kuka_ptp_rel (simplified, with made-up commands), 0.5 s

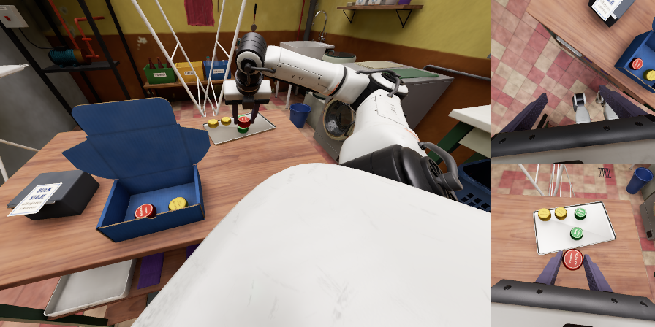R joints 127 90 -111 117 -112 96 -106, 418 -531 920, 33 -38 -87, -77 -63 -2, 51. L joints 115 35 -88 94 -68 104 -118, 441 154 1000, 0 0 -100, 0 -100 0, 128. Torso joints 241. Base. Head -57 43. Camera 115 -70 1215, 40 -61 -68, -84 -54 0

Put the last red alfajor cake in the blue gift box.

R: PTP_REL {A1 3.74, A2 -6.23, A3 4.51, A4 16.93, A5 11.80, A6 9.99, A7 18.70}
R: GRIP(50.9)
